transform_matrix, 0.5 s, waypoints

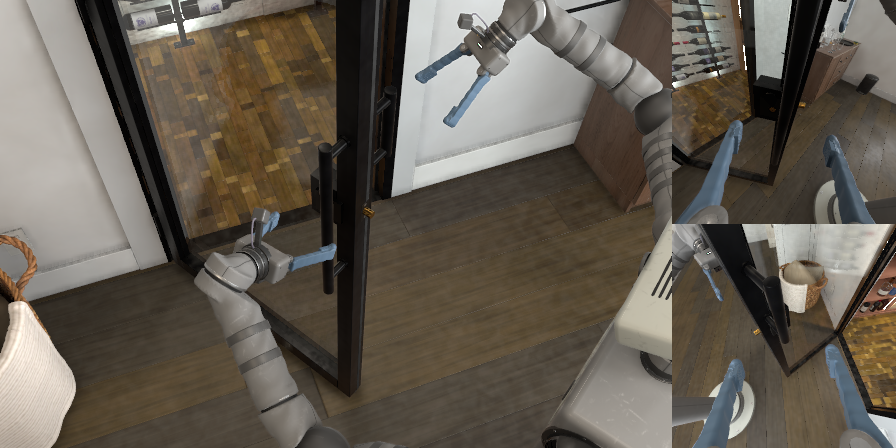R 622 -359 1184, 38 60 -71, 85 -53 0, 124. L 674 31 1077, 6 -86 -50, -100 -6 0, 124. Camera 121 624 2224, 36 -46 -81, -79 -61 0
right matrix: 0.370 0.850 0.375 0.622 0.600 -0.527 0.602 -0.359 0.709 0.002 -0.705 1.184; gripper: 0.124
left matrix: 0.029 -0.998 0.055 0.674 -0.500 -0.062 -0.864 0.031 0.866 -0.003 -0.501 1.077; gripper: 0.124

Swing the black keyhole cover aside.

right matrix: 0.370 0.851 0.373 0.621 0.602 -0.526 0.601 -0.361 0.708 0.002 -0.706 1.185
left matrix: 0.029 -0.998 0.054 0.674 -0.500 -0.061 -0.864 0.031 0.865 -0.002 -0.501 1.076
